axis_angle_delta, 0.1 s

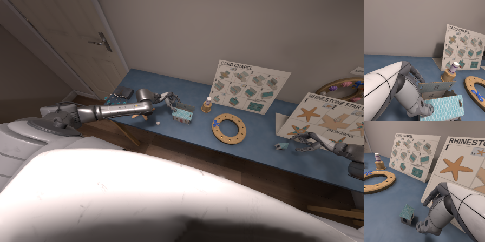R 539 -540 76, -15 45 -88, 95 31 0, 29, tips 13 20 134, 16 82 136, 7 48 80, -11 43 71. L 565 201 103, -4 -71 -70, -100 -2 8, 38, tips 12 -13 134, 16 -88 135, 7 -47 75, -11 -44 66. Base. Head 18 61. Camera 117 20 763, 46 15 -88, 32 -95 0

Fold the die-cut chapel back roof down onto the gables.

right position: 0.0 0.0 0.0; gripper: 3.0; thumb: 0.0 0.0 0.0; index: 0.0 0.0 0.0; middle: 0.0 0.0 -0.1; ring: 0.0 0.0 0.0
left position: -0.1 -0.1 0.5; rotation: -0.04 -1.00 0.03 8.5; gripper: 3.9; thumb: 0.0 0.0 0.0; index: 0.0 0.0 0.0; middle: 0.0 0.0 0.4; ring: 0.0 0.0 0.3
base: 0.0 0.0 0.0
head: -0.1 0.0
